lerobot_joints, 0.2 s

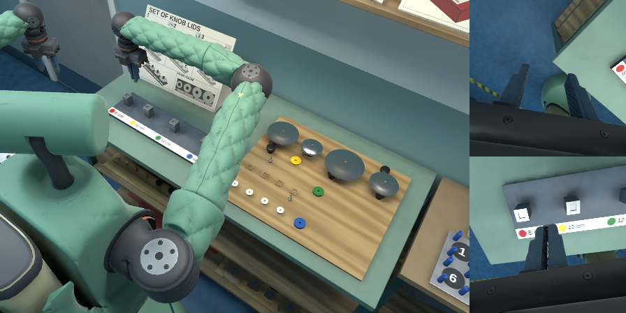R joints 99 -10 -91 83 99 -88 88, 610 392 177, 0 -1 -100, 8 -100 1, 4. L joints 105 105 -93 123 93 -102 47, 450 664 183, 0 0 -100, 48 -88 0, 48. Torso joints 590. Base. Camera -149 -532 1124, 54 34 -77, 57 -82 4
{"right_j1.pos": 99.1, "right_j2.pos": -9.6, "right_j3.pos": -91.4, "right_j4.pos": 83.4, "right_j5.pos": 99.2, "right_j6.pos": -88.2, "right_j7.pos": 88.3, "right_grip.pos": 4, "left_j1.pos": 105.1, "left_j2.pos": 105.2, "left_j3.pos": -92.5, "left_j4.pos": 123.2, "left_j5.pos": 92.9, "left_j6.pos": -102.1, "left_j7.pos": 46.9, "left_grip.pos": 44, "t1.pos": 590.4, "forward.pos": 0.0, "left.pos": 0.0, "turn_left.pos": 0.0}

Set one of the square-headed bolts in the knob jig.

{"right_j1.pos": 98.4, "right_j2.pos": -14.1, "right_j3.pos": -92.3, "right_j4.pos": 78.5, "right_j5.pos": 98.4, "right_j6.pos": -87.2, "right_j7.pos": 88.8, "right_grip.pos": 0, "left_j1.pos": 105.2, "left_j2.pos": 105.1, "left_j3.pos": -92.4, "left_j4.pos": 123.2, "left_j5.pos": 93.1, "left_j6.pos": -102.3, "left_j7.pos": 47.0, "left_grip.pos": 44, "t1.pos": 588.8, "forward.pos": 0.0, "left.pos": 0.0, "turn_left.pos": 0.0}
